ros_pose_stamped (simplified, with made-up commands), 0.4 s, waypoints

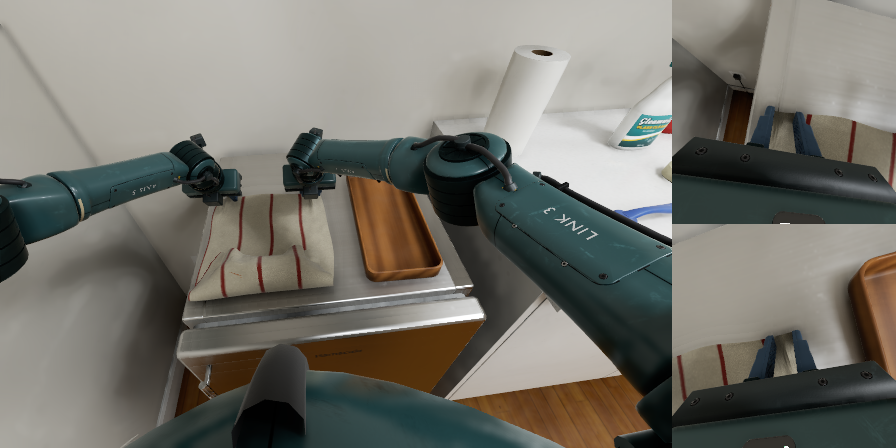R 691 -39 867, 52 -3 -85, -6 -100 -1, 24. L 703 168 867, 54 -2 -84, -6 -100 -1, 27. Base. Head -9 46. Camera 107 -12 1353, 69 -11 -72, -15 -99 0
right_pose: {position: {x: 0.6911, y: -0.0387, z: 0.8668}, orientation: {x: 0.962, y: -0.030, z: 0.271, w: 0.005}}
right_gripper: {position: 0.0243}
left_pose: {position: {x: 0.7028, y: 0.1676, z: 0.8669}, orientation: {x: 0.960, y: -0.031, z: 0.280, w: 0.003}}
left_gripper: {position: 0.0272}
base: {forward: 0.0000, left: 0.0000, turn_left: 0.000}
head: {pan: -0.153, tilt: 0.805}

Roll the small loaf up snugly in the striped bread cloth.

right_pose: {position: {x: 0.6901, y: -0.0322, z: 0.8628}, orientation: {x: 0.963, y: -0.030, z: 0.267, w: 0.004}}
right_gripper: {position: 0.0104}
left_pose: {position: {x: 0.7027, y: 0.1619, z: 0.8639}, orientation: {x: 0.960, y: -0.032, z: 0.279, w: 0.002}}
left_gripper: {position: 0.0137}
base: {forward: -0.0001, left: -0.0002, turn_left: 0.000}
head: {pan: -0.150, tilt: 0.804}
